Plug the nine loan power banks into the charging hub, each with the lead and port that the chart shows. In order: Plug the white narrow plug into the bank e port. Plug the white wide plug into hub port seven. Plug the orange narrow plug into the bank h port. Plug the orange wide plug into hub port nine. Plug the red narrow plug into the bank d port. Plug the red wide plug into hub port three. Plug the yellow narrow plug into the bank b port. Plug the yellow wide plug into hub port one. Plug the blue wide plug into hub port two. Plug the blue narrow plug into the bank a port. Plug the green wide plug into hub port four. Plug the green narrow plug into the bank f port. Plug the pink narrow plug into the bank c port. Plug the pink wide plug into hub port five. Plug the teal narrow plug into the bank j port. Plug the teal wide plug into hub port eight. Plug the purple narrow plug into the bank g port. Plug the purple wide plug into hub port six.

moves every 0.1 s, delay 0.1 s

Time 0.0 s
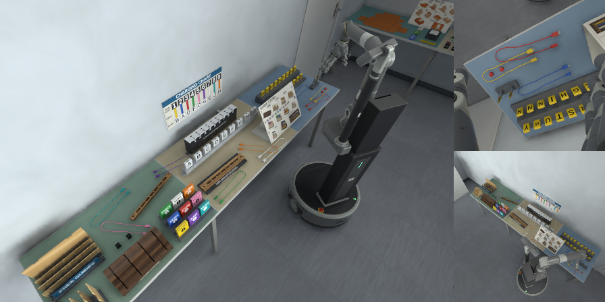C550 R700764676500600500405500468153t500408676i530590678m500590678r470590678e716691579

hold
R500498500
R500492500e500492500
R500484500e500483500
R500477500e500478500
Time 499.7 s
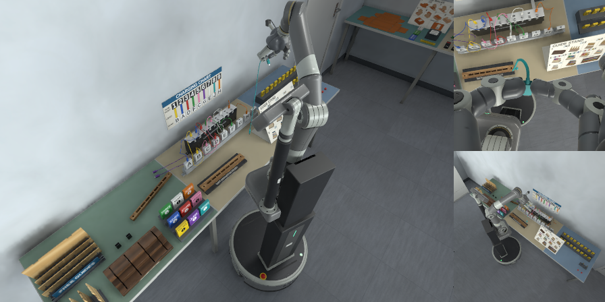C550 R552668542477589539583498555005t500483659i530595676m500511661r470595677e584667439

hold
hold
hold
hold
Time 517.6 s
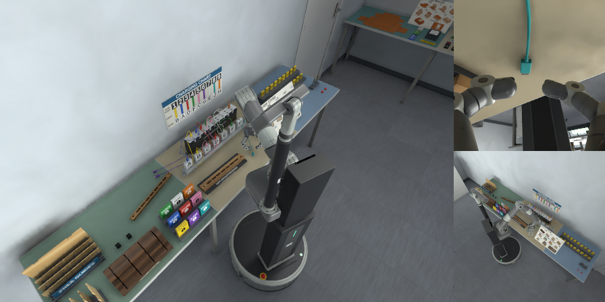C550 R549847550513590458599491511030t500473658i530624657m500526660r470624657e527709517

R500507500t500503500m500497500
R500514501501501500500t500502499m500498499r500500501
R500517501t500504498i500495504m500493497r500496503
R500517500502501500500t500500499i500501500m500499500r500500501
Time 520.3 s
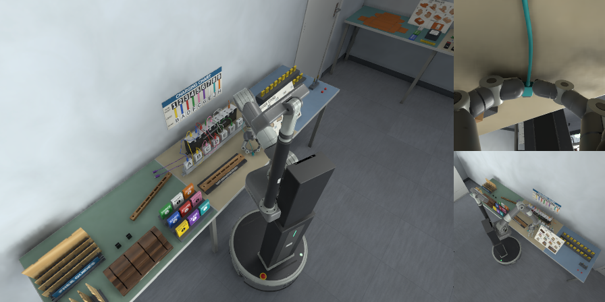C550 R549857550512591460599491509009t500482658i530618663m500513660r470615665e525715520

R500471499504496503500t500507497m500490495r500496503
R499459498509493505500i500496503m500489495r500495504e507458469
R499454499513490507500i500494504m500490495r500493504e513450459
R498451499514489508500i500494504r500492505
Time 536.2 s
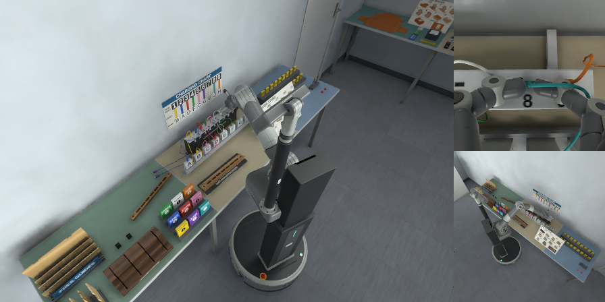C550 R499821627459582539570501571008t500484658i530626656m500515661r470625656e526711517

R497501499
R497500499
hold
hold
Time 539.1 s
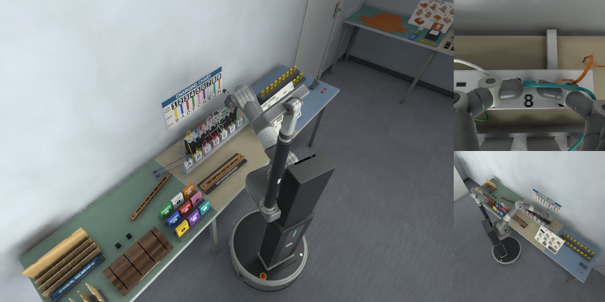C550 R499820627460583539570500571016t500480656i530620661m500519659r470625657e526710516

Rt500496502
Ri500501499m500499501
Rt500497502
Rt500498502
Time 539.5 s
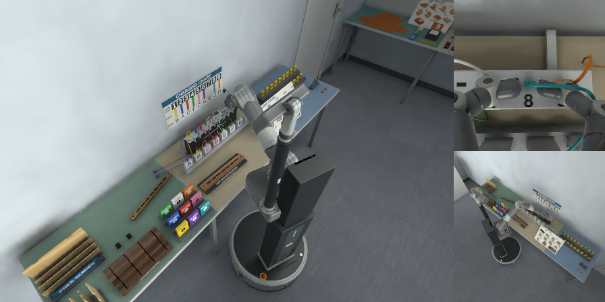C550 R499820627460583540570500571018t500478657i530625657m500519660r470625657e526709516

R499499497t500493502m500505500
R505492491t500490503m500507500
R513483483t500489502
R517472472t500491501m500505500
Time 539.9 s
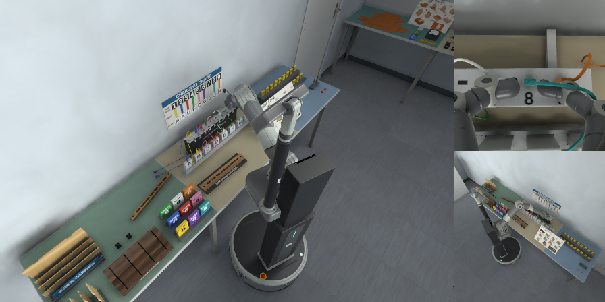C550 R500819625460583540570500571024t500475658i530625657m500521660r470625657e527707515

R517467463500498500500t500500499
R509467455501493500500t500504499m500501500e516461465
R498469450501488500500
R488473447502483498500m500499500
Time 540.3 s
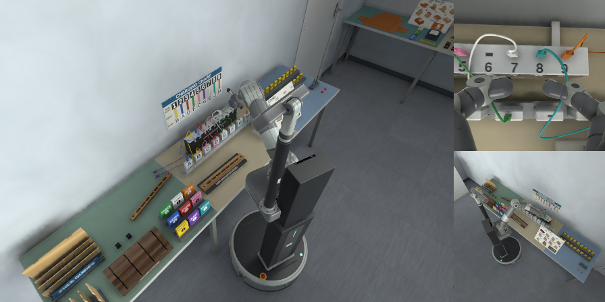C550 R506805610458582539567498574034t500469658i530625657m500526660r470625657e533691502

R481477447504480497500
R477479448506477497500
R475480449507475496500
R474482451508474495500
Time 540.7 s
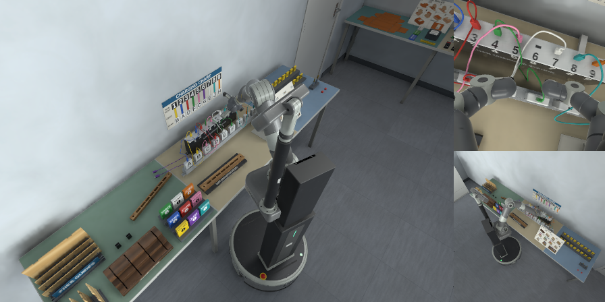C550 R498795587451581533543490590030t500472658i530625657m500525660r470625657e542678487

R475484454509473495500
R473488457509473495500
R472491461510473495500
R471495464510474495500
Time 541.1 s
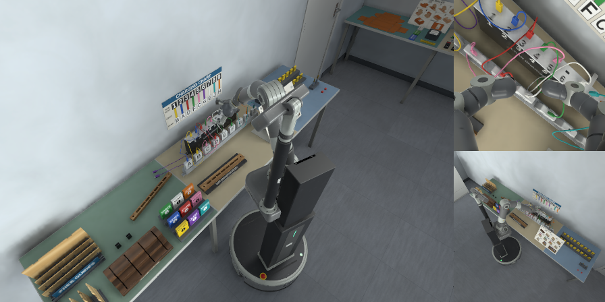C550 R487788566446581524505475597030t500472658i530625657m500525660r470625657e550672476

R470498467510474494500
R470501469511474494500
R469503472511474494500
R469505474512475494500
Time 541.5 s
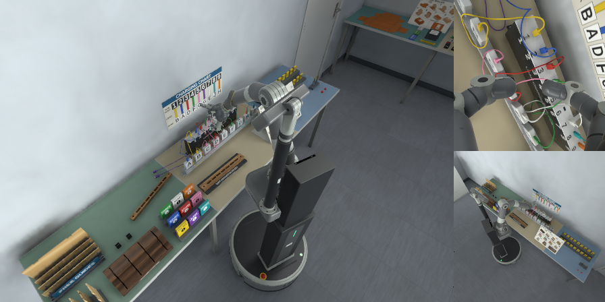C550 R474787551445582516465460585030t500472658i530625657m500525660r470625657e551671471

R468507475512475495500
R467508476511475495500
R467508477511475495500e482506499
R467508477512475496500e481506498
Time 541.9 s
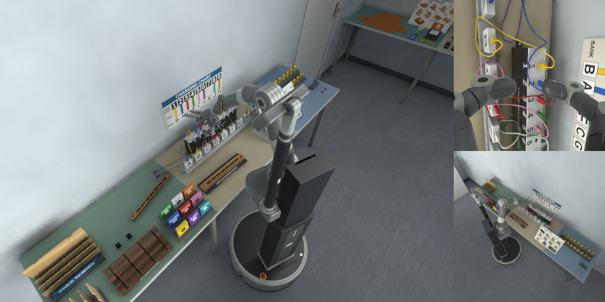C550 R460790540448585510433452556030t500472658i530625657m500525660r470625657e546672471

R467508476512475497500
R467509476512475497500
R467509477513475497500
R466509475513474497500
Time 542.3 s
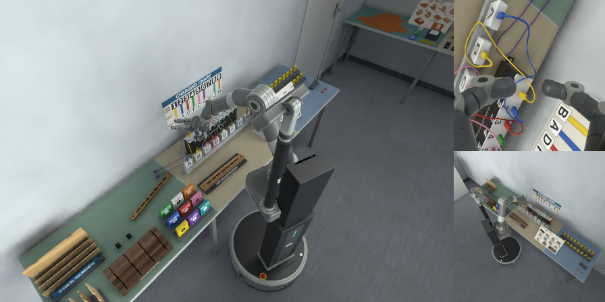C550 R445794530450587506415450517030t500472658i530625657m500525660r470625657e538675471

R466509475512475498500
R465510475512475499500
R464511475512475499500
R462514476512475499500
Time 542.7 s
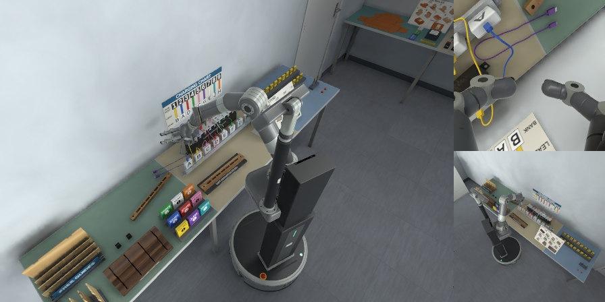C550 R430798519452588503415455473030t500472658i530625657m500525660r470625657e530679472

R460517477513475500500
R458522480513475500500e470522503
R457527483512475500500e467527505
R456534488512476501500e465533509
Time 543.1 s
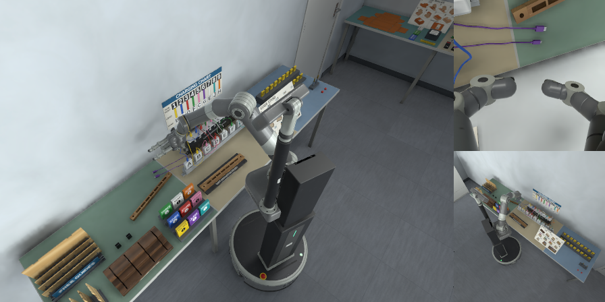C550 R412806509453588502433465435030t500472658i530625657m500525660r470625657e518687473

R457539493512478501500
R459544497511480501500
R462547501509482502500
R468549504507486502500
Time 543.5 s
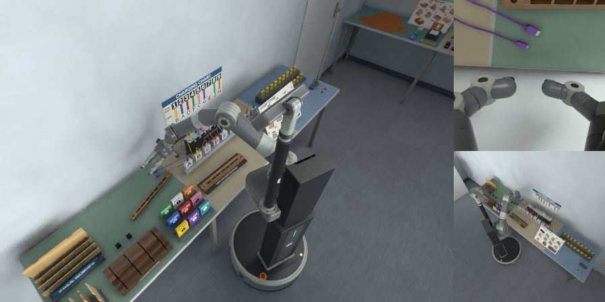C550 R393823505453588501460479411030t500472658i530625657m500525660r470625657e501704477

R475548506505490502500
R483542506503495502500
R491533506
R497517505
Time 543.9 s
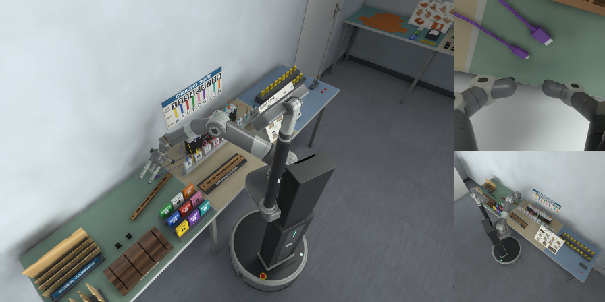C550 R381843506452588500476487404030t500472658i530625657m500525660r470625657e491725482

hold
R501499501
R501500500500500500500
hold
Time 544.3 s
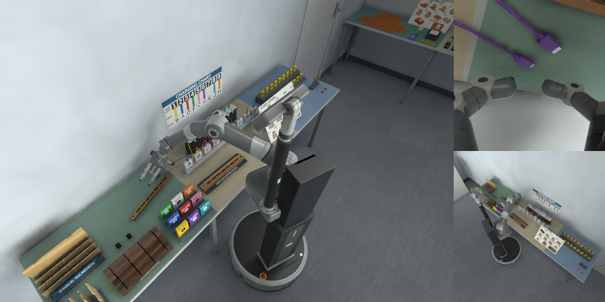C550 R380848507451587500476486404030t500472658i530625657m500525660r470625657e490728484

R500501500t500499500m500501500
R501506501500499500500
R502512502
R502516503500499500500
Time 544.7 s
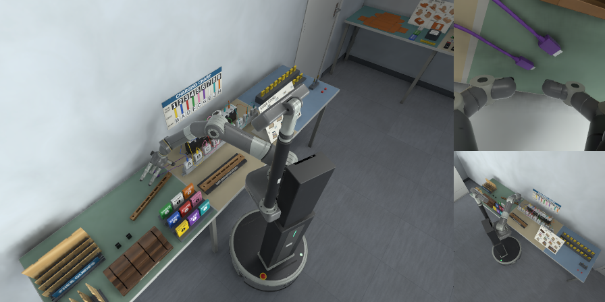C550 R381850508452587500476487404031t500472658i530625657m500526660r470625657e490729484

R501515501500498501500
R501512501
R501509501500500500500
R500505500
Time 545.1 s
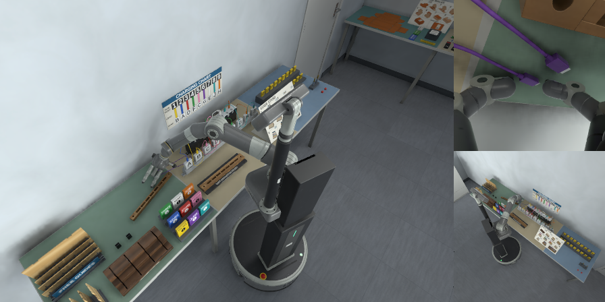C550 R381856508451587499478486403032t500471658i530625657m500526660r470625657e489734487

R500504499
hold
hold
Rt500504501m500495500
Rt500505501
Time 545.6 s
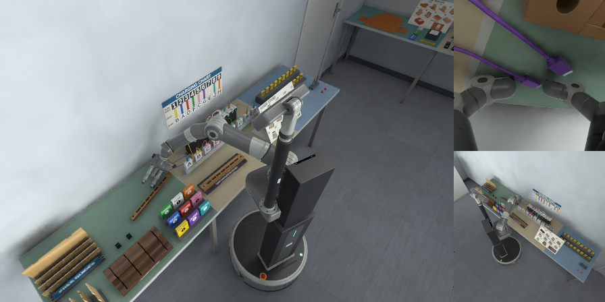C550 R381856508451587500478487403031t500472657i530625657m500526660r470625657e489735487

Rm500495500
Rm500495500
Rt500502501m500495500
Rt500502501m500495500
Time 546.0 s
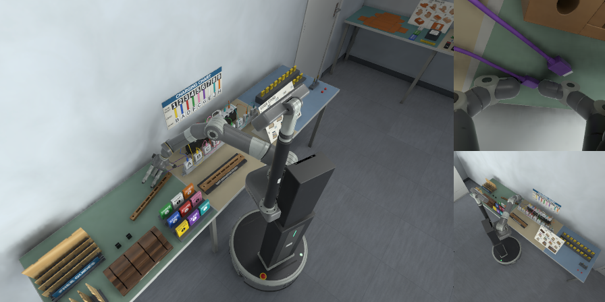C550 R381857508451587500478487403020t500477658i530625657m500520660r470625657e489735487

Rt500503500m500495500
Rt500504500m500495500
R500503499t500501499m500497498
Rt500502498i500497503m500495497r500497503
